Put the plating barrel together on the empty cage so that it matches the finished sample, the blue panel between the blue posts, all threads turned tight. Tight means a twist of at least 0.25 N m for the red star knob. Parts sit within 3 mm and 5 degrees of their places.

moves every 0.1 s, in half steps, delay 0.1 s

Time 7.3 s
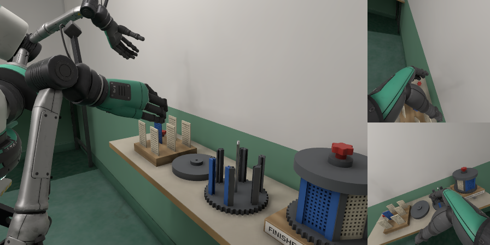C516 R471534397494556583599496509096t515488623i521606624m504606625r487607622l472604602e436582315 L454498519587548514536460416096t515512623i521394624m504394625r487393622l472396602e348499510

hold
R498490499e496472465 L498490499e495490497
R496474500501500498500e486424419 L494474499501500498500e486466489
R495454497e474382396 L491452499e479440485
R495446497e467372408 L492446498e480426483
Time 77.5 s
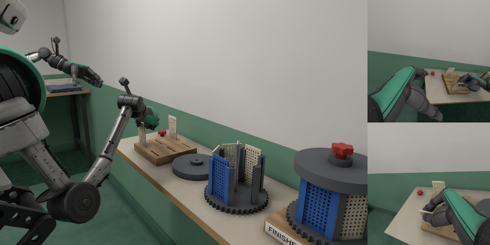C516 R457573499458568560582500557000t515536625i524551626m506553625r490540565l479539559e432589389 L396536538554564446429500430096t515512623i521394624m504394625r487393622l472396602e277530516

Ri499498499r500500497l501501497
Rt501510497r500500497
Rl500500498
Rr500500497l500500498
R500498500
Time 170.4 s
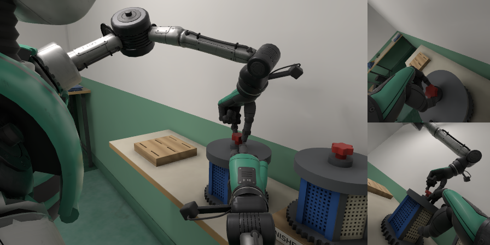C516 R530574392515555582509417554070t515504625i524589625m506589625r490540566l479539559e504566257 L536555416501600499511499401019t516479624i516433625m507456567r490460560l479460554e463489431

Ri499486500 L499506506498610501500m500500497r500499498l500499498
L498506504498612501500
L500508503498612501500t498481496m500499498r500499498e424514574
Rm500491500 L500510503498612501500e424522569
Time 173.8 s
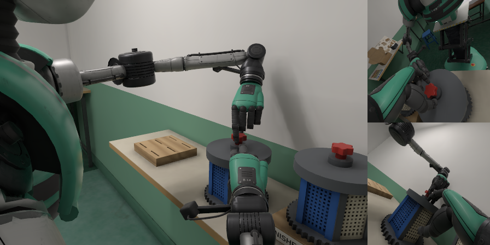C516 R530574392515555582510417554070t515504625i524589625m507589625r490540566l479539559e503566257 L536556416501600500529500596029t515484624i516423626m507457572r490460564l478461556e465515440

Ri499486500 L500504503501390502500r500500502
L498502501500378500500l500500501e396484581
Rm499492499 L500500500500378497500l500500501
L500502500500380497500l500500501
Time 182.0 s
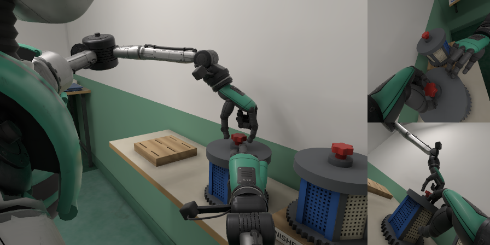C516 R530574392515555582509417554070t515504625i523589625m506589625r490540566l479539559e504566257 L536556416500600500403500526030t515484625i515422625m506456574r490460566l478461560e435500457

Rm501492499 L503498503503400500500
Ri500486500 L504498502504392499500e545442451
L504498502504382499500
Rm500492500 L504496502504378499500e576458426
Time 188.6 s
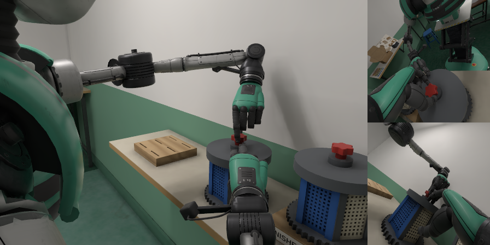C516 R530573392515555582509417554070t515504625i524589625m506589625r490540566l479539559e503566257 L536556416500600500531500595018t517476624i515430625m506455563r490457556l478458551e466516439

hold
R503518500 Lt494488497i502513497
R503516500 L501498502t499498500i500502500
Lt500501500i500499500
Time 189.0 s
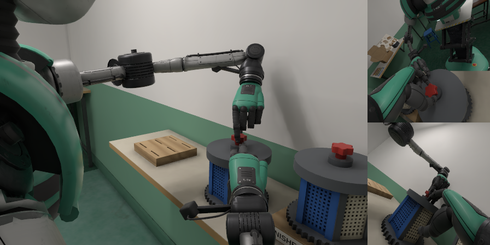C516 R530573392515555582509417554070t515504625i523589625m506589625r490540566l479539559e503566257 L536556416500600500531500595020t517477624i515430625m506455563r490457556l478458551e466516439

R503514497i500487500 L503494500t500501500i500499500
R502502493 L503480500t500502500i501498500
R499488483 L500460500500498500500t500502500
R495478463m500494499 L496444501500486503500t499508500i500493500m500501503r500501502l501501502
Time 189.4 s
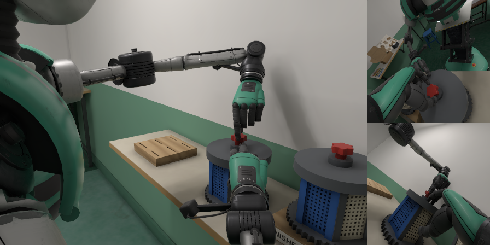C516 R530572390515557581510418556063t515504625i524582626m506584625r490540566l479539559e503565256 L536551416500600500531500595024t517480625i516427625m506455563r490457556l478458551e466514438

R489470442i499492500 L488436502498472507500t499509500i500492500m500501506r500501504l500501503
R487454433i500501500m501504500 L481444502498458510500t499507500m500500507r500503505l501502506e465476533
R487442436i500510500m501507501 L477460503497448513500i500497500m500500506r500501506l500501503e456482544
R488444450i500511500 L475474504497444513500m500500505e445490550
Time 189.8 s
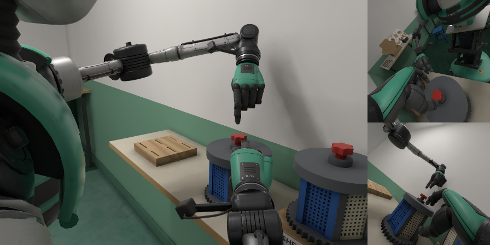C516 R528564378515557581510418556064t515504625i524581626m506586625r490540566l479539559e501556244 L533541416495600498506503600035t516487625i516419625m506456570r490460562l478460556e460510444

R490458465i500508500 L478480505497442513500t499501500m500500504r500499503l501501503e445496547
R495476481i500504500 L478482505497442513500r500500502e443494544
L478482505497444513500r500500502e439492539
L475482504497444513500l500500501
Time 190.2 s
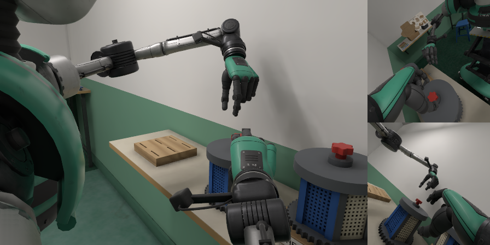C516 R527558374515557581510418556070t515504625i524589626m507589626r490540566l479539559e499551239 L528537417488599492467504594036t515488625i515419625m506456574r490460565l479461559e449508453

L475482504496444514500l500500501
L477480506497444513500
L478482505497446513500
L481484502498454510500
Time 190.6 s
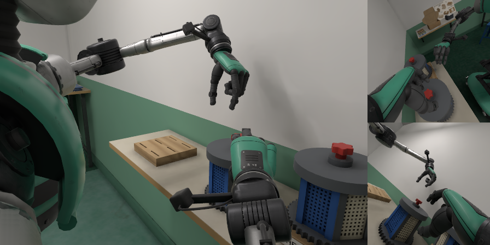C516 R527558374515557581510418556070t515504625i524589626m507589626r490540566l479539559e499551239 L523533418484597484434502575036t515488625i515419625m506456574r490459566l479461559e437507458

L486488501498464507500e464488513
L491494502498480504500
hold
hold
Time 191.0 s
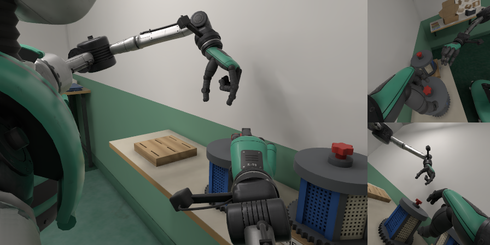C516 R527558374515557581510418556070t515504625i524589626m507589626r490540566l479539559e499551239 L521531418484597479422500563036t515488625i515419625m506456574r490459566l479461559e432505460

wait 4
L499498498
hold
hold
L498498501
hold
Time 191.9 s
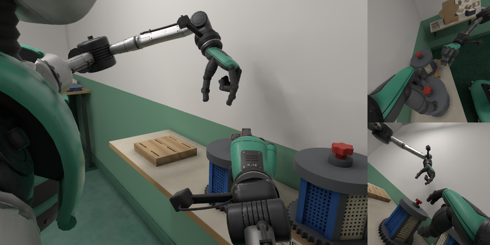C516 R527558374515557581510418556070t515504625i524589626m507589626r490540566l479539559e499551239 L521531418484597480422500563036t515488625i515419625m506456574r490459566l479461559e432505460

hold
L500500500
hold
hold
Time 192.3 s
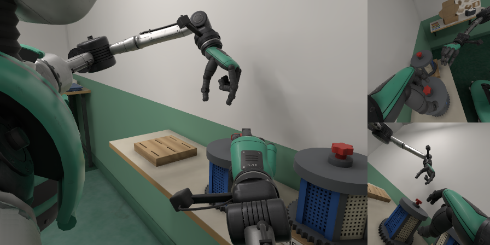C516 R527558374515557581510418556070t515504625i524589626m507589626r490540566l479539559e499551239 L521531418484597480422500563036t515488625i515419625m506456574r490459566l479461559e432505460

hold
hold
hold
hold
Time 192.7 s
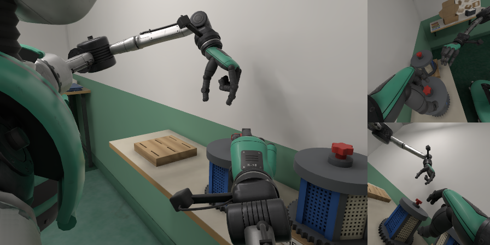C516 R527558374515557581510418556070t515504625i524589626m507589626r490540566l479539559e499551239 L521531418484597480422500563036t515488625i515419625m506456574r490459566l479461559e432505460

done
